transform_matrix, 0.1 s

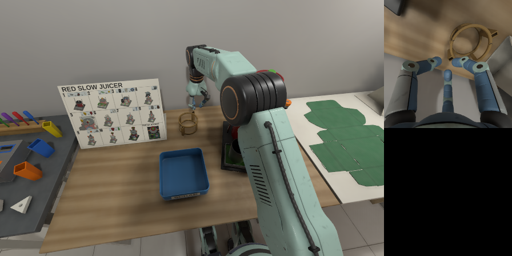R 620 101 122, 0 0 -100, 14 99 0, 23, tips 0 -23 146, 15 9 145, -16 9 146. Base. Head -8 51. Camera 57 200 644, 62 -9 -78, -14 -99 0
matrix: -0.991 0.137 0.000 0.620 0.137 0.991 0.000 0.101 0.000 0.000 -1.000 0.122; gripper: 0.023; thumb: 0.000 -0.023 0.146; index: 0.015 0.009 0.145; middle: -0.016 0.009 0.146
base: 0.000 0.000 0.000
head: -0.139 0.890

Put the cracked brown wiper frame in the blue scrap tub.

matrix: -0.994 0.111 0.000 0.625 0.111 0.994 0.000 0.114 0.000 0.000 -1.000 0.100; gripper: 0.028; thumb: 0.000 -0.022 0.147; index: 0.019 0.011 0.147; middle: -0.019 0.011 0.147
head: -0.136 0.890
